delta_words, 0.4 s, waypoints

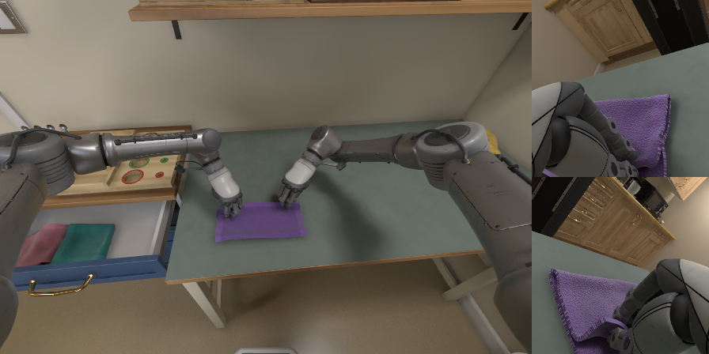R 78 590 447, -26 95 -15, -62 -28 -73, 0, tips 19 50 131, 23 62 136, 6 60 134, -11 55 131. L -121 596 416, 1 100 -1, -67 2 74, 2, tips 16 -37 136, 25 -54 136, 6 -56 136, -12 -54 133. Base. Head 0 46. Camera 1402, 0 72 69, 100 0 0

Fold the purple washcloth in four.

R right 0t503529483i498476489m500490495r500500500 L right 3 up 13 near 5 tipaway 5 tipleft 5 close 2t502481494i498508497m500506497r500502499
